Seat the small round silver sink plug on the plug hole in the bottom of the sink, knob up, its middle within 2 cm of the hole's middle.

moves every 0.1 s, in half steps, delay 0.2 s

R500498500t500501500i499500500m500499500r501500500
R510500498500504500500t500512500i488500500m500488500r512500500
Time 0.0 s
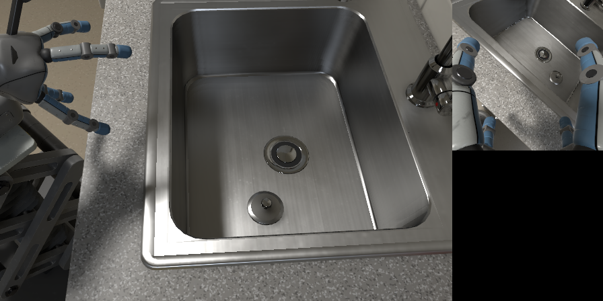C557 R461603344567561541525534409126t500427623i572500623m500572623r428500623e385529361

R525500495500508500500
R549502492502516500500t500510499i490500499m500490499r510500499
R573504489504524497500t500507499i490500499m500490499r510500499
R585510487506530499500t500506500i489500500m500489500r511500500
R589516486508534500500t500505500i489500500m500489500r511500500
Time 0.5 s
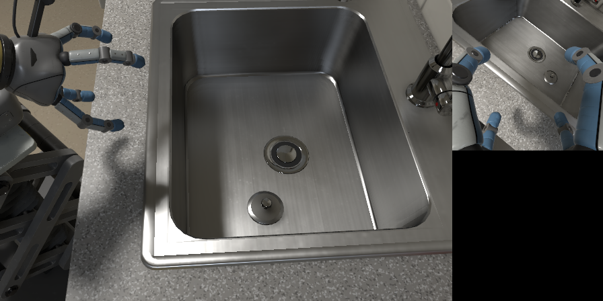C557 R471604342572560534514535407103t500442623i558500623m500558623r442500623e389529358

R585520487509536502500t500506500i495500500m500495500r505500500
R581526488507536505500t500507500i496500500m500496500r504500500
R573530489507534507500t500498500i497500500m500497500r503500500
R567534489510534508500t500505500i484500498m500484498r516500498
R563538489510536508500t500503500i499500500m500499500r501500500
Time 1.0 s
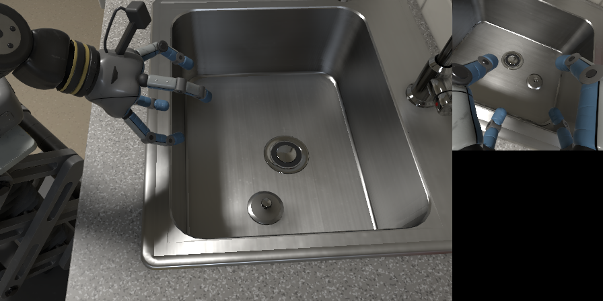C557 R494610338578561515484542410085t500449623i548500623m500548623r452500623e403533354

R559542490508536511500t500506500i496500500m500496500r504500500
R552546494508534511500t500502500i507500501m500507501r493500501
R548552495508534511500
R544556493509534513500
R540560494509532515500
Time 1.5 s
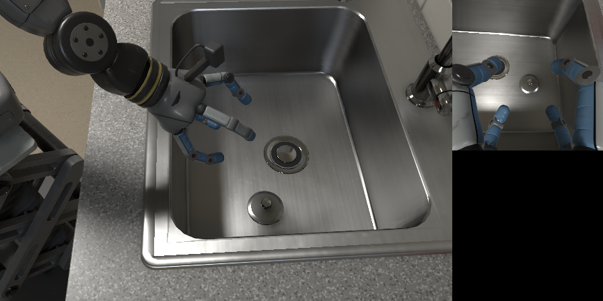C557 R510623335573568496453546425078t500454623i545500623m500545623r455500623e419540353

R534566495509532515500
R529570494509532515500
R525576495509532515500
R520582498507530517500
R514580499507526515500
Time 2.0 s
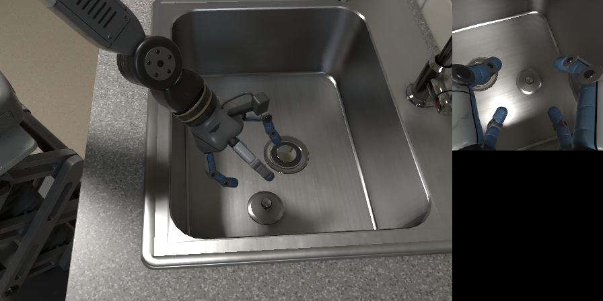C557 R519643333560578482427544447080t500454623i547500623m500547623r453500623e435553354

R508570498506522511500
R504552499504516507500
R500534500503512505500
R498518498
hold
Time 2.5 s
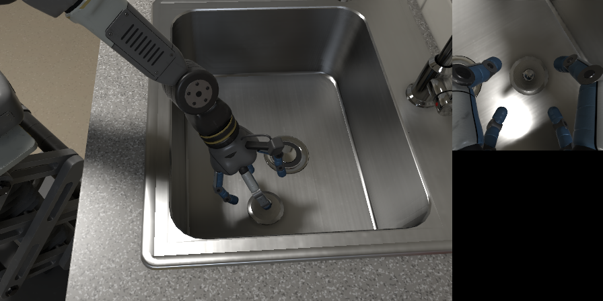C557 R521660333547585476414538465080t500454623i547500623m500547623r453500623e444567355

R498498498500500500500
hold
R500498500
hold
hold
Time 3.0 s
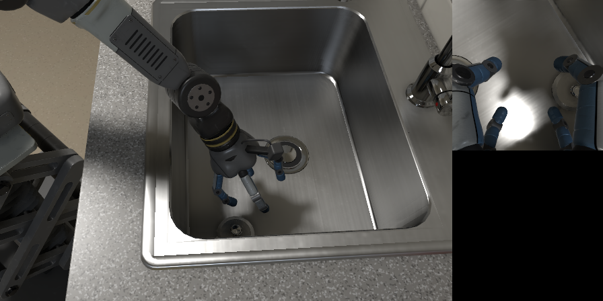C557 R521661333547585476414538465080t500454623i547500623m500547623r453500623e444568355

R495496497500506500500
R493494493498514498500
R488494492498522498500
R484494489497530496500
R483494487497532496500
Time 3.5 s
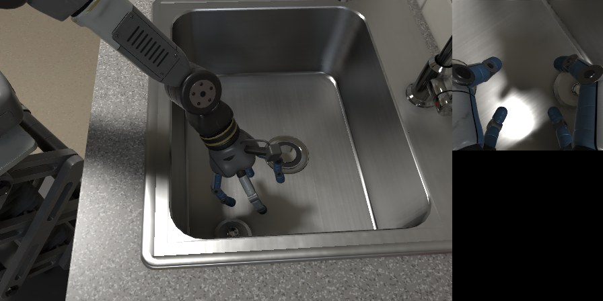C557 R519661332545584471411538473080t500454623i547500623m500547623r453500623e444567356

R483496487497532496500
R483496487495534497500
R483498487495534497500
R483500487496534499500
R483500487496534499500
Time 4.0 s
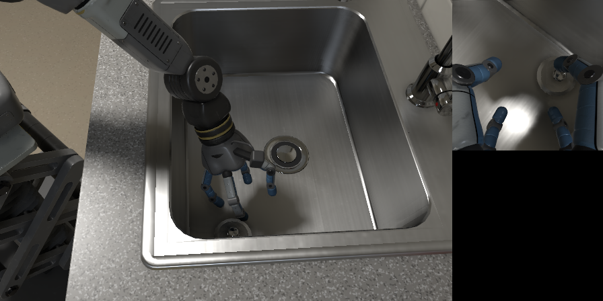C557 R515660328536582455409541500080t500454623i547500623m500547623r453500623e445568359

R483500487496532499500
R484502489498532498500
R485502489496530499500
R486502491496526499500
R488502492498520498500
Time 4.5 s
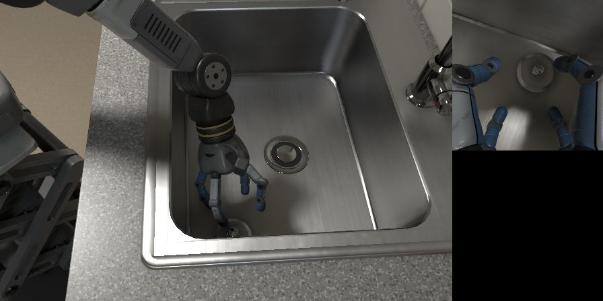C557 R511661324522580444413542527080t500454623i547500623m500547623r453500623e447572361

R493500493498512498500
R495500497500506500500
hold
R500498498500500500500
hold
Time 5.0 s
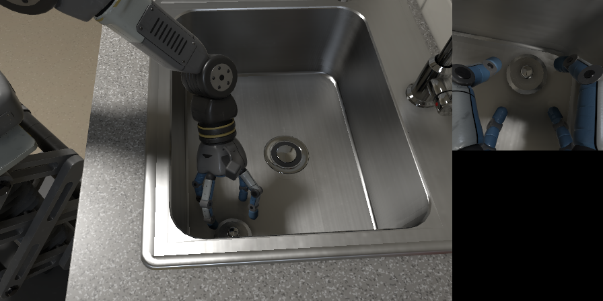C557 R509662323516579441417543535080t500454623i547500623m500547623r453500623e448574361

hold
hold
R498496498
hold
R498496498
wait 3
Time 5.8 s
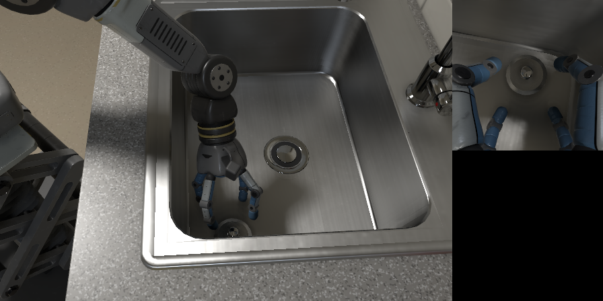C557 R509661323516579441417543535080t500454623i547500623m500547623r453500623e447573361

R502506491t500512500i489500500m500489500r511500500
R505514485
R506522478t500512500i488500500m500488500r512500500
R507526474t500512500i487500500m500487500r513500500
R507526476t500512500i487500500m500487500r513500500
R504522481t500513500i487500500m500487500r513500500
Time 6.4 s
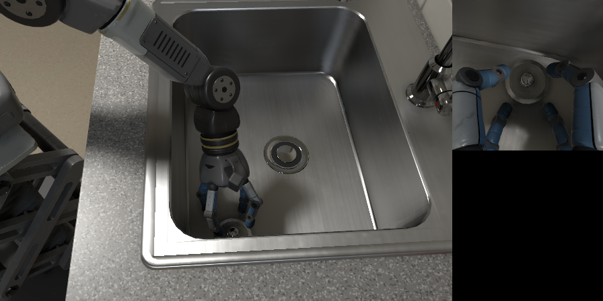C557 R511666319516579441417543535052t500469623i534500624m500534624r466500624e449578358

R502514487t500511499i487500499m500487499r513500499
R500512490t500504498i493500497m500494498r506500498
R500508492t500507497i489500495m500489496r510500496
Rt500506498i490500496m500491497r508500497
Rm500493498
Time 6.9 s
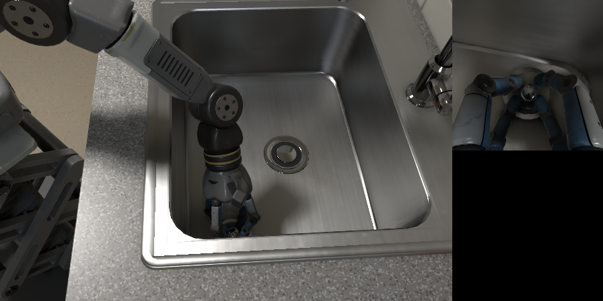C557 R511670316516579441417543535021t500483622i518500621m500517621r483500621e450582356

Ri493500498
Rt500504498r506500498
Ri493500497
R500494498
R500488500
R500480502t500503499i494500498m500495498r504500498
R501476504t500502500i496500499m500496499r503500499
R501476506i496500498
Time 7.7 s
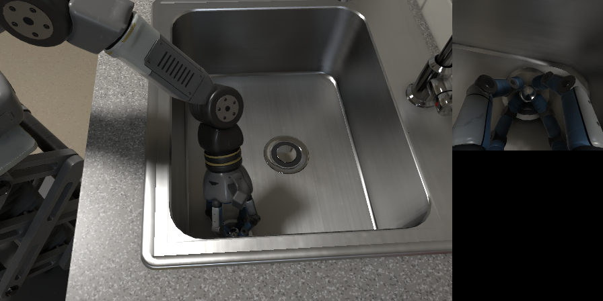C557 R512668315516579441417543535018t500485622i517500622m500516622r485500621e450581357

R504480507t500502499m500496498
R501488506
R500494502
hold
hold
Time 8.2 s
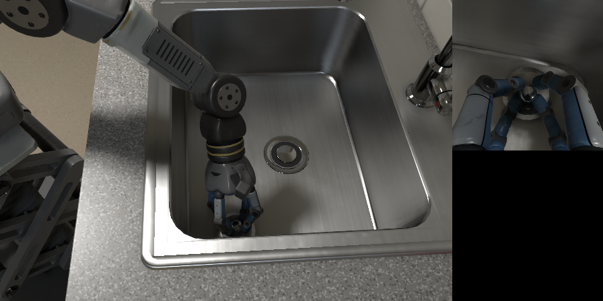C557 R512664317516579441417543535019t500484622i517500622m500516622r484500622e449579357

R507496515500494500500
R517494533500488500500
R529494553500482500500
R538492568500476500500
R542492575500472500500
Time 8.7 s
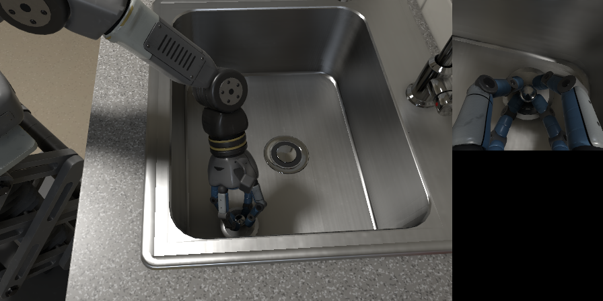C557 R515664322519579442415543530019t500484622i517500622m500516622r484500622e450580361

R542492575502472500500
R542492575502472498500
R542494575502470498500
R542498575500468500500
R539502572500466500500
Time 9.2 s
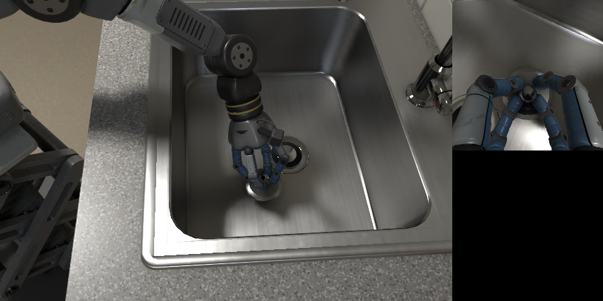C557 R528662342534579449410543507019t500484622i517500622m500516622r484500622e450583370

R533512561502468500500
R525522546502474500500t500503499i495501498r505501498
R515524526502484498500t500504498i494501497m500494497r506501497
R506522511t500502499i496501499m500496499r503501499
R501518504i496501499r503501499
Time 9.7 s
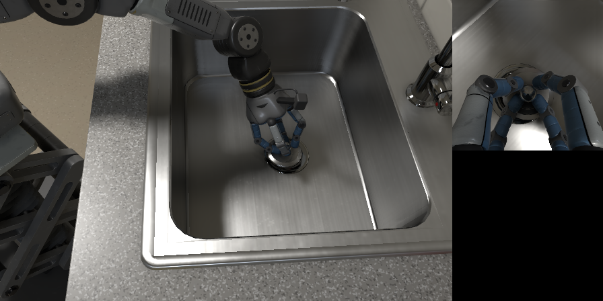C557 R538666359546579460411543483018t500484622i517500622m500516622r485500622e451591374

R498512500500500500500i496501499r503501499
R498504498i495501498m500496498r503501498
R498502498i495501498r504501498
Rt500504498i494501497m500496498r505501497
Rt500505498i493501497m500495498r506501498
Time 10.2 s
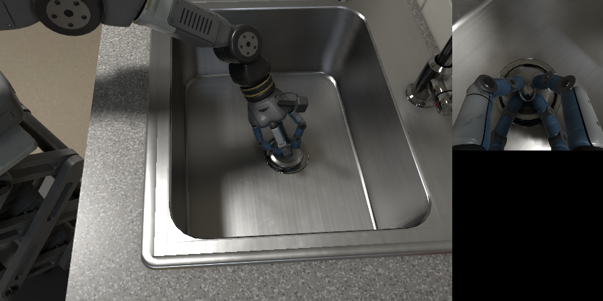C557 R538670360547579460412544482018t500484622i517500622m500516621r485500621e451594374

Rt500504498i494501497m500496498r505501498
R498500498t500501500i498500500m500499500r501500500
R500498498t500499500i501500500m500501500r499500500
R500494498t500496500i504500500m500504500r496500500
R498490498t500494500i505500500m500506500r494500500
R496480501t500483500i517500500m500520501r480500501
R491468504t500481501i518500501m500521502r480500502
R482452504500498498500m500516501
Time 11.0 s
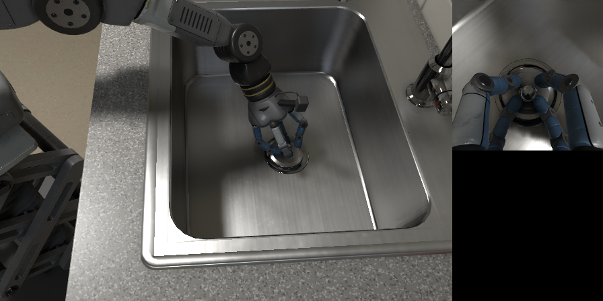C557 R538668360547579460412544482034t500476623i523500622m500523622r477500622e451592375

R476436505498496498500i508500500
R470424502497494496500i504500500
R465416497497494496500m500501500
R464414495497492496500
R466414493497492496500
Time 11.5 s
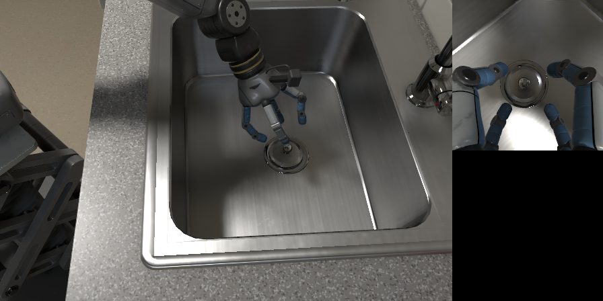C557 R532651361551577461414545477064t500462623i538500623m500539623r462500623e446571375

R468418492497494496500
R472424493498496498500
R481442496
R489462496500500500500
R495482497
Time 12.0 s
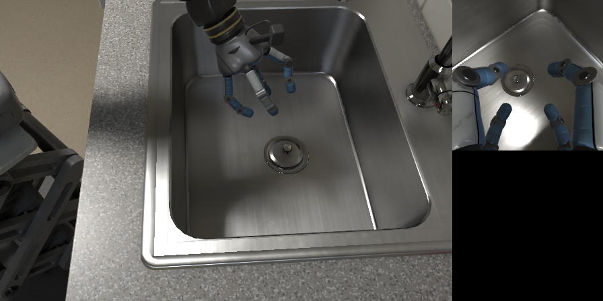C557 R524630360555575463417547471064t500461623i538500623m500539623r462500623e435554373

R498494498500500500500
hold
hold
hold
hold
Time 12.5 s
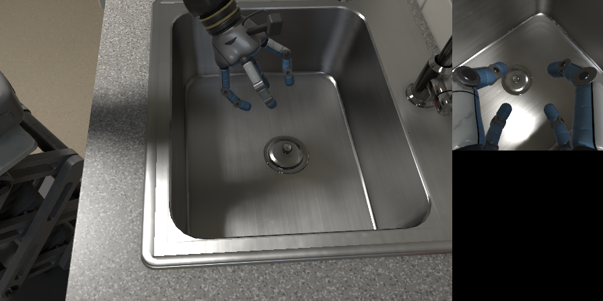C557 R523628360555574463417547471064t500461623i538500623m500539623r462500623e434552373

hold
hold
hold
hold
hold
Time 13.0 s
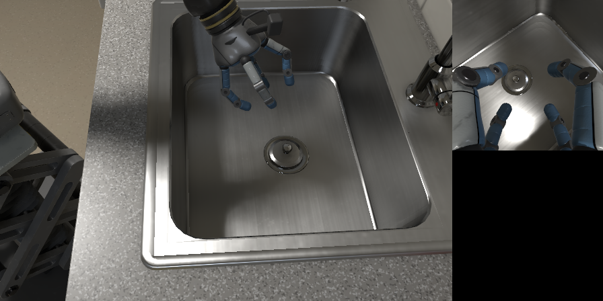C557 R523628360555575462417547471064t500461623i538500623m500539623r462500623e434552373

done
